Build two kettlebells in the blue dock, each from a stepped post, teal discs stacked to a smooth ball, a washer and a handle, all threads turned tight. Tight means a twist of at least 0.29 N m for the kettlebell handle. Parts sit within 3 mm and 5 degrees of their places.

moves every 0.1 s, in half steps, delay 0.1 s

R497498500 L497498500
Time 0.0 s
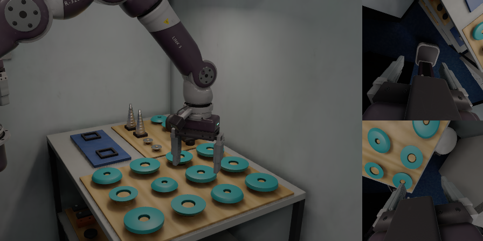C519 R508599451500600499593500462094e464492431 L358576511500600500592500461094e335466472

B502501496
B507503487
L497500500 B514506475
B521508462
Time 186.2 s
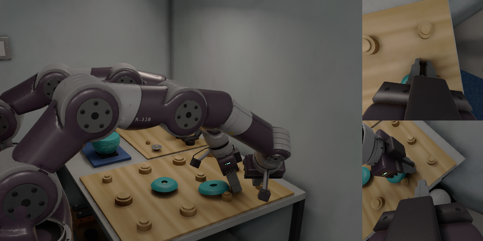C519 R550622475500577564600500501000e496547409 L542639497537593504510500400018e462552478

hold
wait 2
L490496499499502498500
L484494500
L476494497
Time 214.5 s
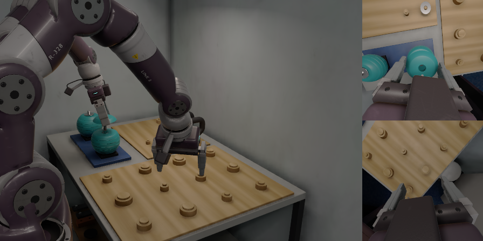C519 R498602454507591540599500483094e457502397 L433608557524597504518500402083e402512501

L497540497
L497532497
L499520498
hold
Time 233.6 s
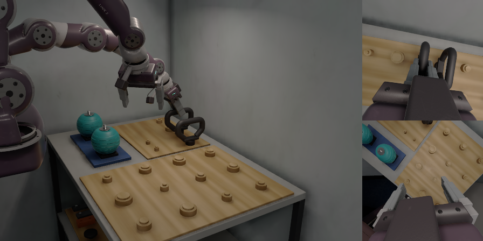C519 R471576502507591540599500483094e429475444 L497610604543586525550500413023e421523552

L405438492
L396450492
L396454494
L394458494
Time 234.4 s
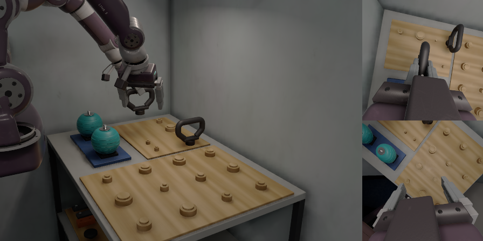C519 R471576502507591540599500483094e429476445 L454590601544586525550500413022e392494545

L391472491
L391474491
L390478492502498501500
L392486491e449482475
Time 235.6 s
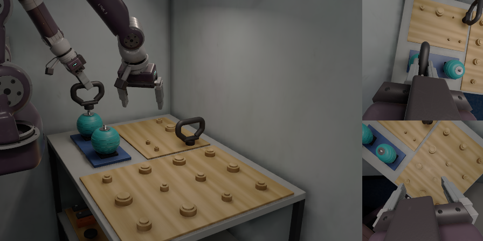C519 R471576502507591540598500483094e430476445 L409586598543586525550500414022e370486537

hold
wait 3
L497492495
hold
hold
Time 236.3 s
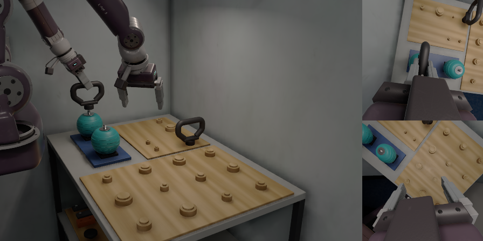C519 R471576502507591540598500483094e430476445 L409586598543587525550500414022e370486537

hold
L496502499
L494510500
L494512498
L497510497
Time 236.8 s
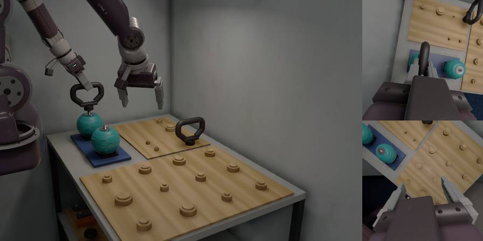C519 R471576502507591540598500483094e430476445 L409587598543587525550500414022e370487538

L497506495500508500500
L498504493500516500500
L500500494500526500500
L498498493500534500500
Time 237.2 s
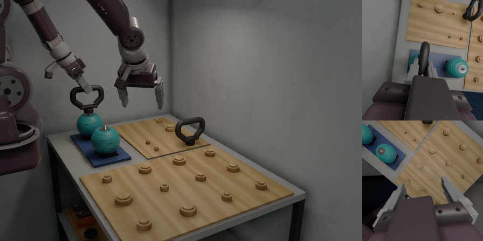C519 R471576502507591540598500483094e430476445 L409590598545587523545500411022e370489539

L498498493501538498500
L500498494502538499500
L500496494502536499500
L498494493501532498500
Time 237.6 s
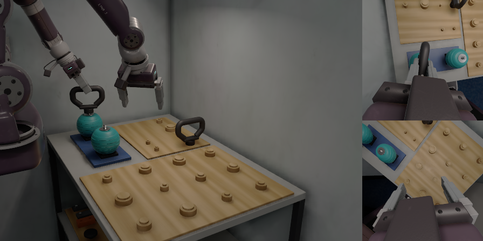C519 R471576502507591540598500483094e430476445 L409590598549587508516500401022e369492545

L499490496500520500500
L499486496
hold
hold
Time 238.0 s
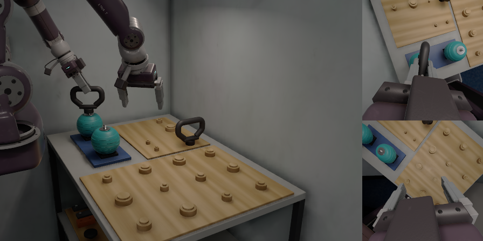C519 R471576503507591540598500483094e430476445 L409590598550587502504500400022e369492547

L497490495
L499498496502500499513
L499500496
hold
hold
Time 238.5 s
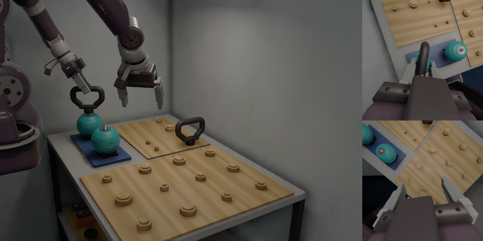C519 R471576502507591540598500483094e430475445 L409590597550587503504501400035e369493547

L498496499
L499476498
L499454498499500502500
L499450504499500510500
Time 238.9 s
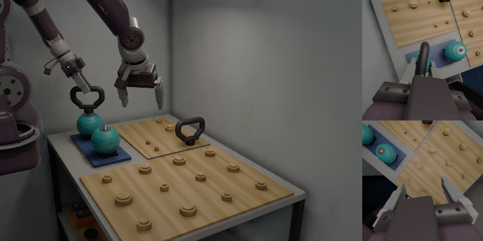C519 R471576502507591540598500483094e430476445 L409587598550587502504501400035e369490545

L499462512498500522500
L500482521498500531500
L499496527497500534464
L499500527499500535500
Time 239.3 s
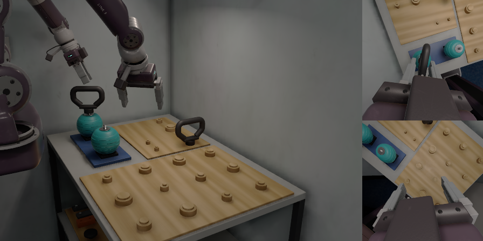C519 R471576502507591540598500483094e430476445 L408581600537593502504500400035e372487545

L499500527499500535500
L497500524499500535500
L500504521499500535500
L516526509500500523500
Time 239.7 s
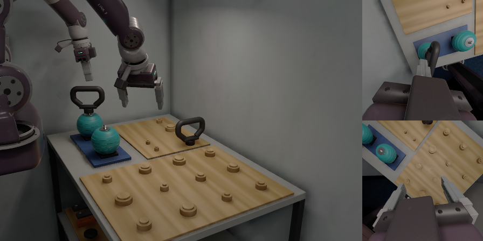C519 R471576502507591540598500483094e430476445 L408581607511599500504499400000e379489551

L533546494501500511500
L537542479
L532526476
L517510482
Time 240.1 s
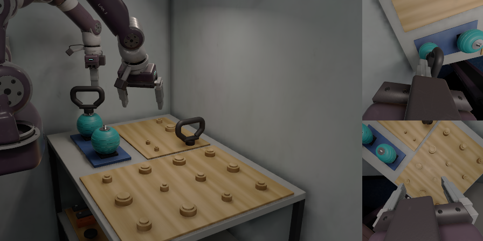C519 R471576502507591540598500483094e430476445 L415589606500600500504500400000e387495554

L507502491
hold
L499498498
L499498496
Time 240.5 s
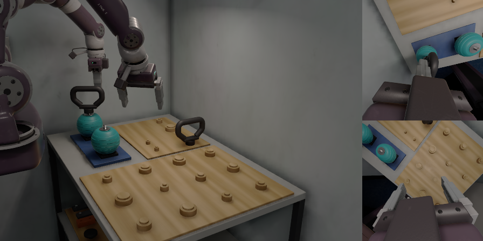C519 R471576502507591540598500483094e430476445 L416590605500600500504500400000e388495554

L507498483500496500500
Re500502500 L513496466500490500500e508482488
L506496439500488500500
L489496418500486500500
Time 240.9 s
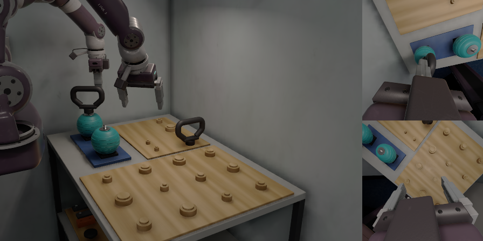C519 R471576503507591540599500483094e430476445 L418591601500600500509500400000e388492551

L451496420500486500500
L418496444500486500500
L402498494498486499500
L411498544498488499500
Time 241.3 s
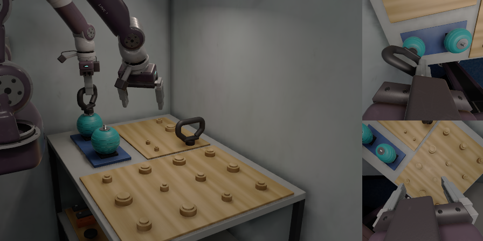C519 R471576502507591540599500483094e429476445 L409591587500600501518501402000e382486543

L450502582498488501500
L497502601499486502500
L549500586501486502500
L584500548501488502500
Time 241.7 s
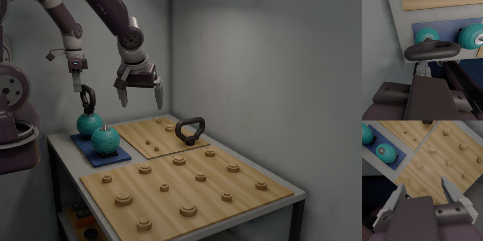C519 R471576502507591540598500483094e430476445 L398591602501600499528499404000e378490552

L596498491502488501500
L584496442502486499500
L542496410502486499500
L491496398501486498500
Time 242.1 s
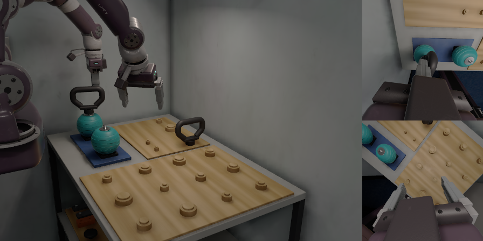C519 R471576503507591540598500483094e429476445 L417591601500600500538500408000e388491550

L441496421501486498500
L407498460498486499500
L405500515498488501500
L425500562498488501500
